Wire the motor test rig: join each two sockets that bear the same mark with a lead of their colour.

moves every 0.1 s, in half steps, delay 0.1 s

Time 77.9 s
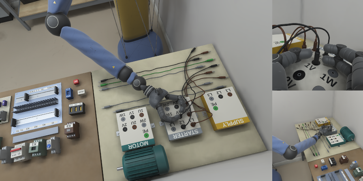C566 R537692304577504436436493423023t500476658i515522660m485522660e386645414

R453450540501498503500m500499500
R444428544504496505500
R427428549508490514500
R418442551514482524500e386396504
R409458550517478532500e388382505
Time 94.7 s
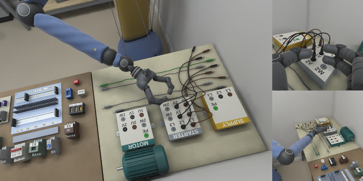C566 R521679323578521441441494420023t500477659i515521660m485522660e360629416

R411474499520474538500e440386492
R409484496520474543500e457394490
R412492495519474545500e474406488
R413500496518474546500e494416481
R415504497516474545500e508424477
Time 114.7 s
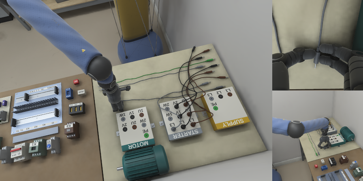C566 R456711329500600500515500401006t500485658i515513659m485513660e379584394

R523422492500508484500t500518489m500485492
R537408486499512472500
R549408481498518462500i500486492m500484491
R560420478497522455500t500516490i500487493m500485492e444510524
R568436476497524451500t500514491i500488494m500487493e443524528
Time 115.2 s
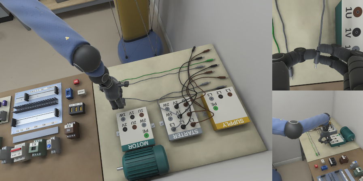C566 R464693326518598498505497400003t500486658i515511659m485513660e369579398

R570444472494526449500t500512493i500490495m500488494
R571456475490526447500
R573462476488524448500
R573470476486524447500t500514492i500489494m500487493
R575476475486526447500e465576535
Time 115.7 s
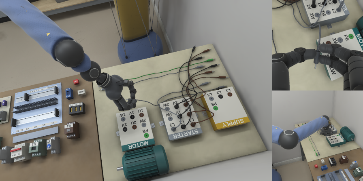C566 R483680319555582485482494402003t500486658i515511659m485513660e356588405

R573484476483526447500e476580532
R577486476480526448500t500515491i500487494m500486493
R574492477480526450500
R577496476477526451500t500516490i500487493m500485492
R580506475474526452500i500486492m500484491
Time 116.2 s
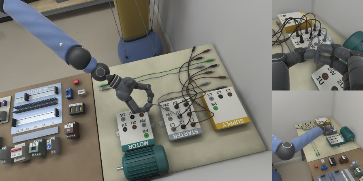C566 R503675311578548460458494410003t500487658i515511660m485513661e352608412

R578516474474526456500t500517489e567620514
R575532475476524461500
R571542475478520470500t500518488i500485491m500483490
R552548480486514481500
R535542487492508489500
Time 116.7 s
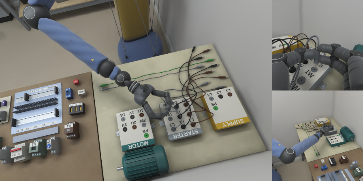C566 R523679303579511439440495420003t500487658i515511660m485512661e369635415

R516526495
R506510501
hold
R501498503498502499500
hold
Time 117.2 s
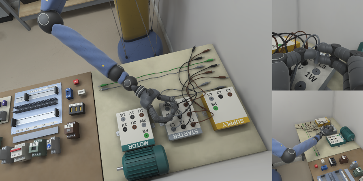C566 R527685300577505437437496423003t500487658i515511660m485512661e377643416

hold
hold
hold
R503504499497500505500e507492492
R502510496496500507500
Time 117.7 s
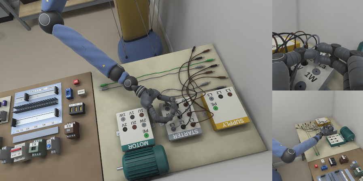C566 R527686300577504436436495423003t500487658i515511660m485512661e377644417

R500510496497500505500
R501514503
R503508504
R504504502
R501502503
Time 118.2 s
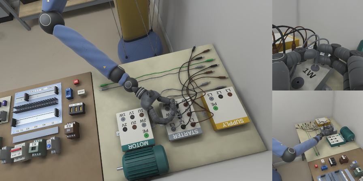C566 R527689299577506436436492423003t500487658i515511660m485512661e378643416

R496504507
R496502507
hold
hold
R497502505
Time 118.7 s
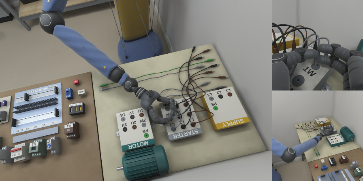C566 R527690300577506436436492423003t500486658i515511659m485512660e378644416

R496506507
R496510507
R497514505
R498514504
R497514505
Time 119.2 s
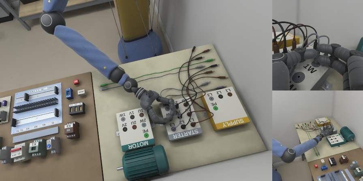C566 R527691300577505436436492423002t500486659i515511659m485511660e378645417

R497518505
R497522505
R497524505
R498522504
R497522505
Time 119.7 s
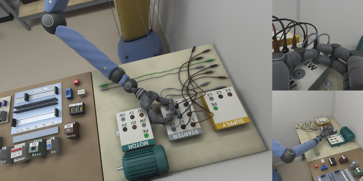C566 R526693300577505436436492423003t500486659i515511659m485512660e379646417

hold
hold
hold
hold
hold
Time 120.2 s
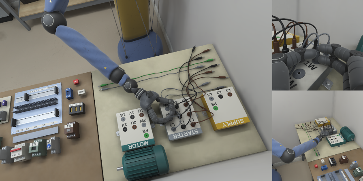C566 R526693300577505436436493423003t500486659i515511659m485512660e380647418

R500508504t500517488i500487493m500486491e500492496
R501496503t500507494i500496497m500495495
R501494503t500495499i500507501m500506499
Rt500491500i500511501m500510500
Rt500490501i500512502m500511501
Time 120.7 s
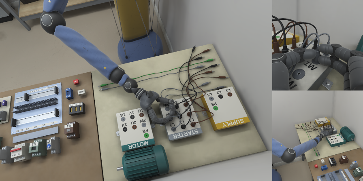C566 R526693300577506436436492423007t500484658i515513659m485514659e379645417

R499490506t500492501i500508501m500507501
R484484516t500495500i500502500m500502500
R468474530t500497500
R453448540501498503500i500499500
R444426544503494506500t500502500e411442508
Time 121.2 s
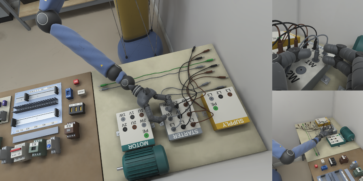C566 R522690304576506436436492423026t500474658i515522660m485522660e373644418

R432422545509488516500t500503500e397408501
R420436545518482526500e393386500
R417456543522478535500e405382503
R415472542522474539500e423386503
R415486542523474542500e440394501
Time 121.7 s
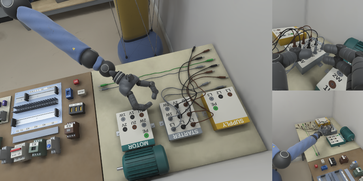C566 R502675316580529448448490415023t500477658i515522660m485522660e348621420

R417496543522474544500e458404498
R416500541521474546500e474414493
R418504542520476547500e489422487
R420508543519476549500
R421512541517476548500
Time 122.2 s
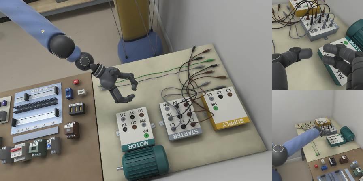C566 R480677328570565472471490405022t500477658i515522660m485522660e336597421

R421516541516476550500
R422522542513474551500
R423526540511474551500e542452461
R423532540511476551500
R425540541508476552500
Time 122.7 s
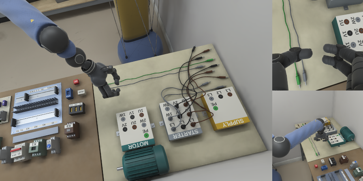C566 R458684338541591492496493400022t500477658i515522660m485522660e340584415

R427550542506476551500
R436554538505478546500
R446556532503482540500
R462552523502488529500
R479544514499494518500e530508482
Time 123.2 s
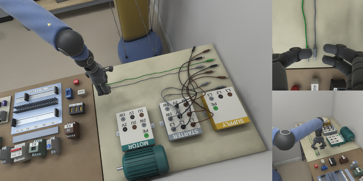C566 R440698348505600500516499401022t500477658i515522660m485522660e349581408

R491526509500496509500e520504488
hold
hold
hold
R500508500508500502500t500504500i500496500m500496500
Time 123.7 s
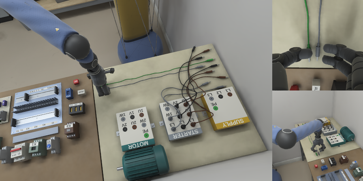C566 R437703349500600500518500402022t500477658i515522660m485522660e352582406

R501520498514500503500t500501500i500499500m500499500e539504478
R503526499519502503500t500503499i500497499m500497499e548498474
R501522498519502503500t500499500i500499500m500499500e551496473
R501518503519500503500t500501499i500498499m500498499e554498473
R500512500516500504500t500502500i500499500m500498500e553500474
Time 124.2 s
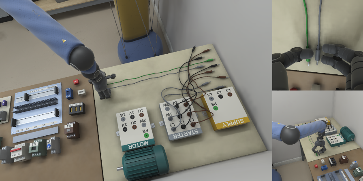C566 R437708348498599514517514403017t500479658i515519660m485519660e361581402

R503506495510500503500t500501500m500499500e542496482
R504502489t500503499i500498499m500498499
R503500486496500500500t500504498i500496498m500496498e511496497
R502502488489500499500e497498501
R504498489485500499500t500503499i500497499m500497499
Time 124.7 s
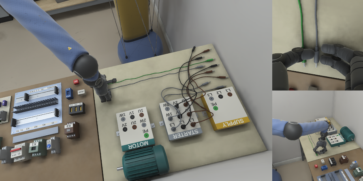C566 R437711346497598518517519403010t500483657i515516658m485516658e369580398

R504498489483500498500t500497502i500502502m500503502
R504498489484500496500t500496503m500503502
R504500489486500497500t500496503i500503502
R504500493
Rt500499502
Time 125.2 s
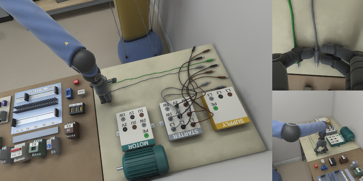C566 R439711342499600506518506402014t500481659i515517660m485517659e364579400

R501500503m500501501
Rt500506500i500496501m500496501
hold
Rt500506499i500495500m500495500
Rt500499499i500495500m500501500
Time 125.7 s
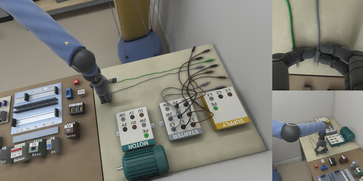C566 R439711341499600505518505402007t500484660i515514660m485514660e364579400

Rt500501498i500499499m500499499
Rt500503497i500498499m500497499
Rt500506496i500498498m500496498
Rt500506497
Rm500496499
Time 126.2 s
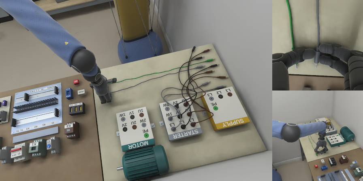C566 R439711341499600505518505402006t500484658i515512659m485514659e363579400

Rt500504498i500498499m500497499
Rt500502499i500499500m500498500
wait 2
R504478502499502497500t500503499
R509454500498504495500
R523428496489508487500i500498499e464474517
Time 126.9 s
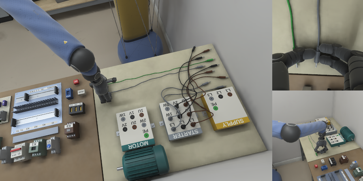C566 R439709341500600504517504401006t500485658i515513660m485514660e363579401

R541414493483512477500m500497499
R553414486482518467500
R564426483484522462500
R572436480486524458500
R575446480487524457500
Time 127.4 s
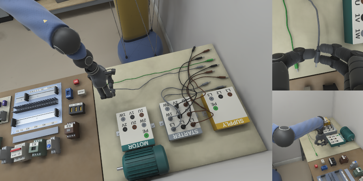C566 R452689337524597489501489401006t500485658i515513660m485514660e349574408

R576454478488522455500e459530530
R578462479487522454500e460536531
R582468479485522453500e466546529
R580472480485522453500e475554525
R580478478486522451500e485558519
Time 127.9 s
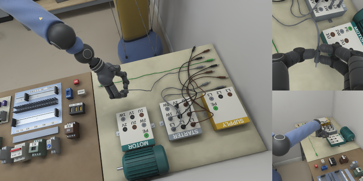C566 R473679331554579471475482405006t500485658i515513660m485514660e340582415

R582484479484520450500e494564515
R584490480483520452500
R585492478483520452500
R588498477483518452500
R586500476483516452500e549598493
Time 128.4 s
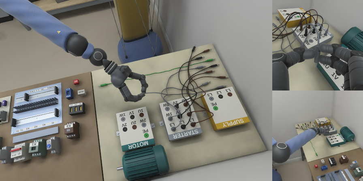C566 R496675323573548451452486414006t500485658i515513660m485514660e340597417

R588510477480516453500e564606492
R590520477481516455500e583618491
R583534477482514463500e592618494
R572544478484510471500e593606496
R552546480489506483500e578580499
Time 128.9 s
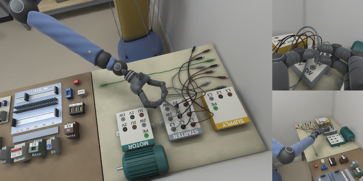C566 R518679316578512438438494421006t500485658i515513660m485514660e358623414

R535540487494504490500e559556500
R517524493
hold
hold
hold
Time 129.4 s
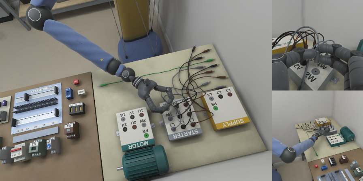C566 R524685313577505436437496423006t500485658i515513660m485514660e369634414

hold
hold
hold
hold
R499504502501500503500
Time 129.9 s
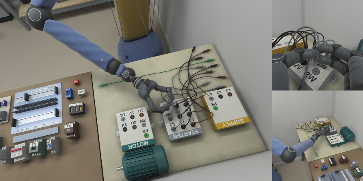C566 R524686313577505436436496423006t500485658i515513660m485514660e370634414

R498512504503500504500
R499514502
R501512503
R502508501
R504504502
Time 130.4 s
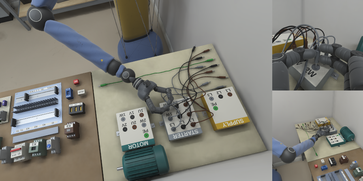C566 R524689313577507436437496423006t500485658i515513660m485514660e370635415

R501502503
R500502504
hold
R500500504
hold
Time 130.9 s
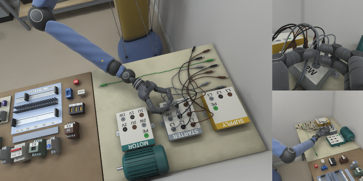C566 R524690313577507436436496423006t500485658i515513660m485514660e370636415

hold
R501502503
R501506503
R501508503
R501510503t500503499i500497499m500497499
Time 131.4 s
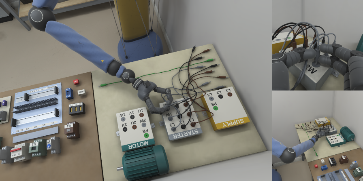C566 R523691313577507436436496423005t500485658i515513660m485513660e370636415

R500514504i500496498e508504498
R500514504t500504498m500497499
R501514503t500506497i500495498
R501510503m500496498
R501512503
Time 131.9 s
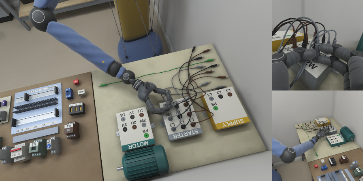C566 R523694313577507436437496423005t500485659i515513660m485512660e371637415

R501516503t500507496i500494498m500495498
R500516504
R500516504502500501500t500508495i500493497m500494497
hold
Rt500509495m500494497
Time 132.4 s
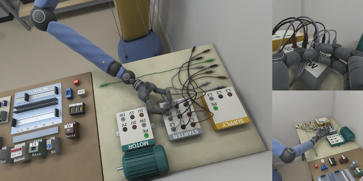C566 R523694313577507436437495423005t500485659i515513661m485512660e372638415

R500516504
Rt500510494i500492496m500493497
hold
R500514504t500511493i500491495m500492496
R500508504t500512493i500490495
R500500504m500492496
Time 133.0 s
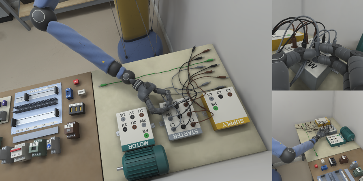C566 R523694313577507436437495423005t500485659i515513661m485512659e372637415

R500492504
R500484504t500511494i500491495m500493497
R499472506t500510494
R498462508m500496498e489482496
R496462507i500491495e489480494
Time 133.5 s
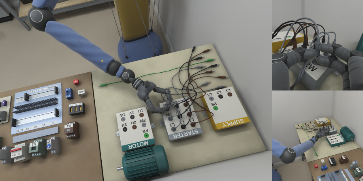C566 R523691314577508436437496423003t500486659i515513661m485509659e370636415

R497470505t500509495i500492496m500496498
R501484503
hold
R503496504t500508495m500497499
hold
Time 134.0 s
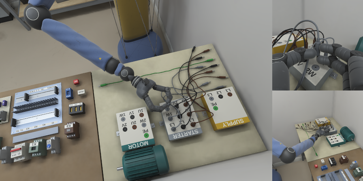C566 R522687314577507436436496423003t500486660i515513661m485509659e367633415

hold
hold
R490478510501500503500
R477460517502498505500
R454446525507494515500
R439446533512490527500e418400500
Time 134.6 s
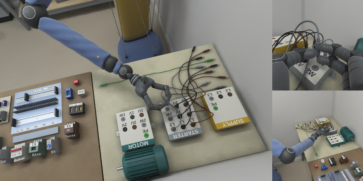C566 R520683316577509437437495423003t500486660i515513661m485509659e363630415

R427454533516486538500e415382501
R425472532516484545500e431386501
R426488530517482548500e447396501
R429496530518480551500
R429502530517478553500
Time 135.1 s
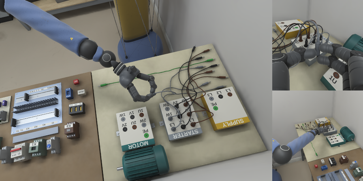C566 R502675324575541448449486415003t500486660i515513661m485509659e344604416

R429506530517478553500
R429510530517476553500
R432514529517474553500e528432470
R433518527516474554500e540438465
R434522528516474554500e552442460
